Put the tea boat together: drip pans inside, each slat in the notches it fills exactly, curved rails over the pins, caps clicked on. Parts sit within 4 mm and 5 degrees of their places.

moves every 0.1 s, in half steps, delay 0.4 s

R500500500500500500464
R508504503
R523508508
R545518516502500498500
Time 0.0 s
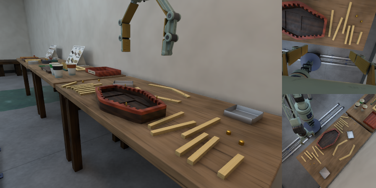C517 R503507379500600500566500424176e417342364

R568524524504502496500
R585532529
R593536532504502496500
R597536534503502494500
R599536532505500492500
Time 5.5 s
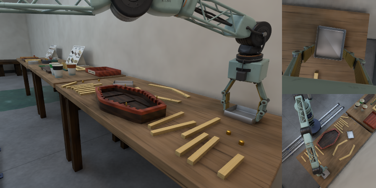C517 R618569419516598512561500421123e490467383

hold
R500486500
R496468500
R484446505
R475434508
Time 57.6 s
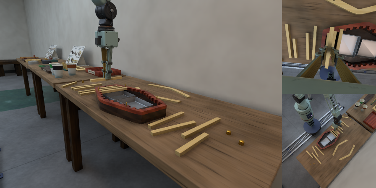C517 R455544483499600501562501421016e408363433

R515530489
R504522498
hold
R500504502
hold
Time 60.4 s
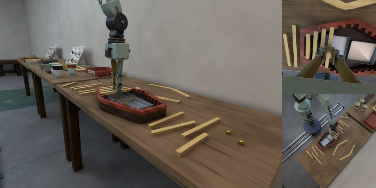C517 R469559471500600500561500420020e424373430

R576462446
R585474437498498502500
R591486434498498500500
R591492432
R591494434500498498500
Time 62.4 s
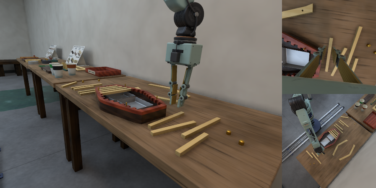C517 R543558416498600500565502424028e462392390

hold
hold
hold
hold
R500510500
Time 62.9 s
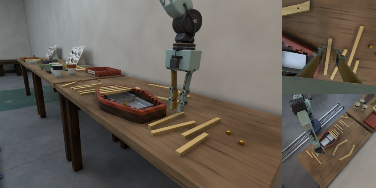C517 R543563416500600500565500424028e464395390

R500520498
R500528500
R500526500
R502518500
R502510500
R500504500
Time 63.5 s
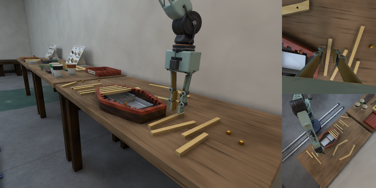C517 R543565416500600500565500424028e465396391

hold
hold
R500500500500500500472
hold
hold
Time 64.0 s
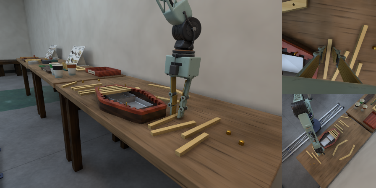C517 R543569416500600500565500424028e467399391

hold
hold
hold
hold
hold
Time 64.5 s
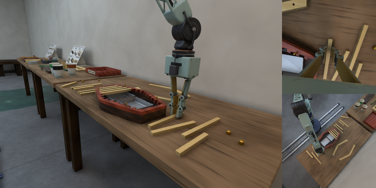C517 R543569416500600500565500424017e467399391

R500486500
R498468502
R493438507
R485420515
R468416531
R452430546498502502500
R437454563
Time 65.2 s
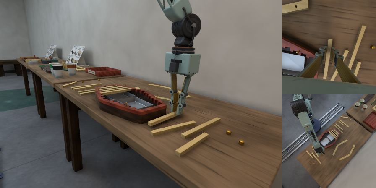C517 R543565416500600500565500424016e465397391

R428474572498502502500
R422492577500502504500
R422496575500502504500
R424500575
R424502575500502504500
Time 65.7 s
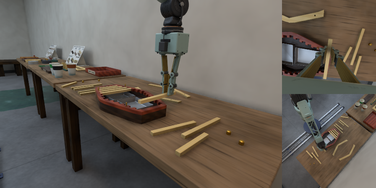C517 R531547428501600500564499423016e453381395

R424500575502504504500
R424502577
R424504575502502502500
R424508575
R431510568500502502500
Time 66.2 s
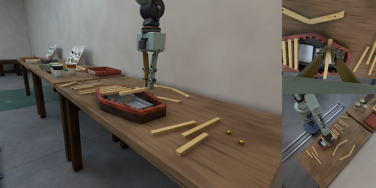C517 R510546449501600499563499422016e441375409

R441512559
R457520542
R472526526
R487524513
R494516504
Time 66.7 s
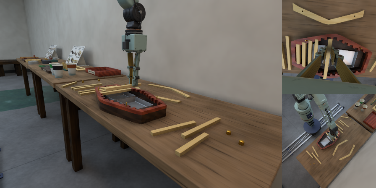C517 R491548468501600499561498421016e431373422

R500508500
hold
hold
hold
R500506500500500502500
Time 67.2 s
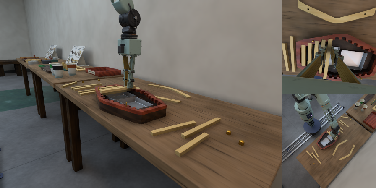C517 R485554474500600499561499421016e429376428

R500514498
R500520500
R500518500
R500514500
R500510500
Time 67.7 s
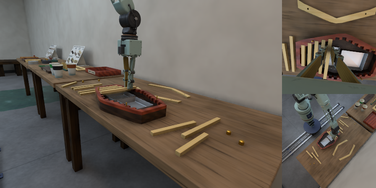C517 R485555473499600500561500421016e430376428

R500506500
hold
hold
R500500500498500500514
R500500500498500500503
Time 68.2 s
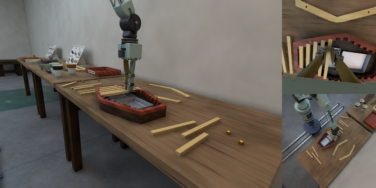C517 R485559473499600500561500421016e431379429

R500500500500500500500
R500500500
hold
hold
hold
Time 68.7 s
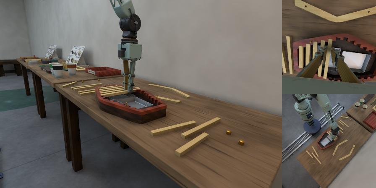C517 R485559473499600499561500421026e431380429

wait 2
R496486502
R489472507
R460468521
R431476540500500500508
R412484551
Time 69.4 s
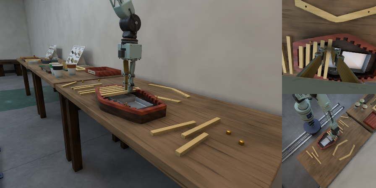C517 R485559473499600499561500421020e431379429

R406490554
R404498556
R402498556
R402500556
R406504554
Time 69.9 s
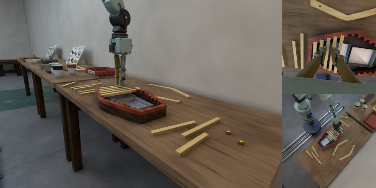C517 R469552483500600500561500421027e421373433

R416516549
R429528542502500502500
R454540526
R475544512
R492536505
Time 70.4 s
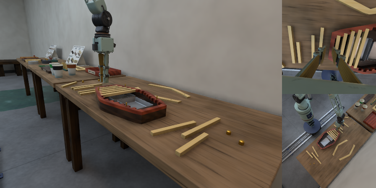C517 R443552498501600499561499421028e405370444

R498524502
R500510500
hold
hold
hold
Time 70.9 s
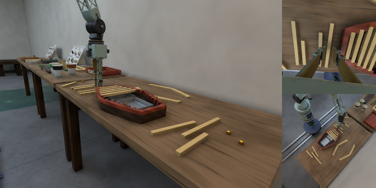C517 R434562503501600499561499420028e401376453

hold
R500510500
R500520500
R500526500
R500526500
R500520500
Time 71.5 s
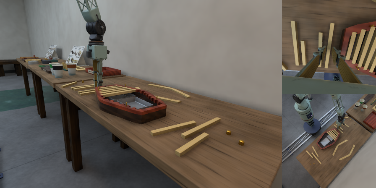C517 R434563503500600500561500421028e402376453

R500512500
hold
R500502500
hold
R500500500500500500472
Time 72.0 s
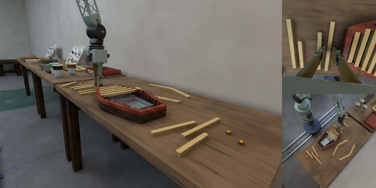C517 R435569503500600500561500421028e403381456

hold
hold
hold
hold
hold
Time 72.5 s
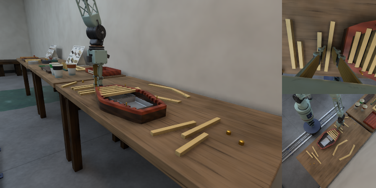C517 R434569503500600500561500421026e404381456

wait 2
R500486500
R502466498
R509438489
R522420478
R541420461
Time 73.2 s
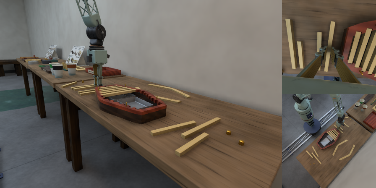C517 R434569503500600500561500421016e404381456

R558436443
R568458430
R574474424
R578490421
R578496421
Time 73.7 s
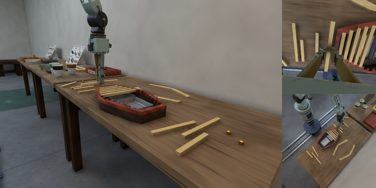C517 R441551496501600501561500421016e402369445

R578502421
R576506422
R570510428
R561512437
R546522454
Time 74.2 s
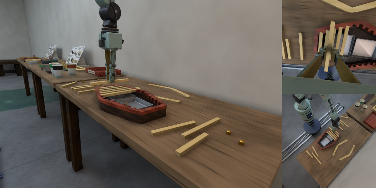C517 R461546476499600501561502421016e413364430

R532528469
R515528485
R504520496
R500510502
hold
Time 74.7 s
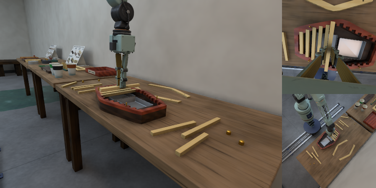C517 R477550459499600501561501420016e425367419

hold
R500508500
R500514500
R500518502
R500518500
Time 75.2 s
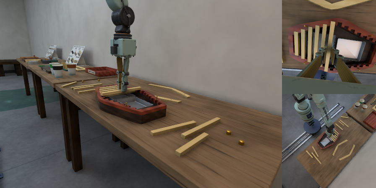C517 R478554458500600500561500421016e428369420

R500516500
R500510500
R500504500
hold
hold
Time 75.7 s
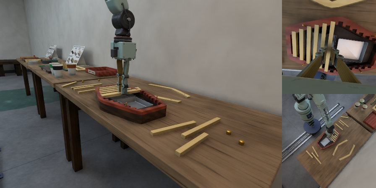C517 R478558458500600500561500421016e430372421

hold
R500500500500500500514
R500500500500500500503
hold
hold
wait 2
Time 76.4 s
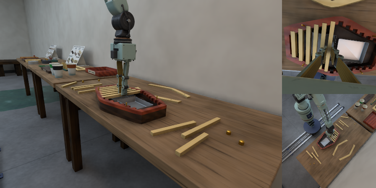C517 R478559458500600500561500421017e430373422

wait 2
R504488498
R511474491
R536472471
R566478452500500502508
R583488439500500502500
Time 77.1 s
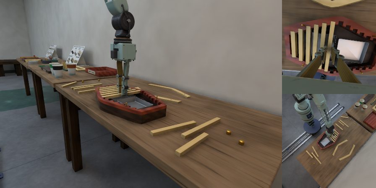C517 R478559458500600500561500421020e430373422

R587492433
R589494432
R589496432
R587498433
R589500432
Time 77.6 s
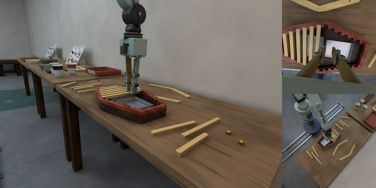C517 R493553447499600500561501421028e435371413

R589500432
R589500432
R589502432
R589504432
R589504432
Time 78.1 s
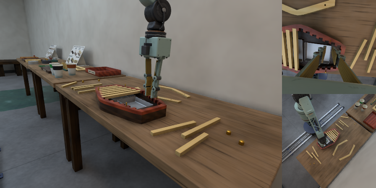C517 R517552429498600501561502421028e447376399

R587508435
R587512435
R587514435
R579518439
R568524450
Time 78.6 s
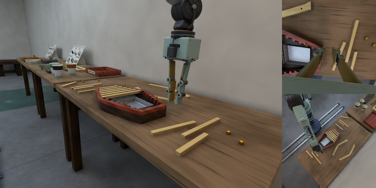C517 R541552410498600501561502421028e459385386

R549532464
R532536477
R515530489
R506520498
R500510502
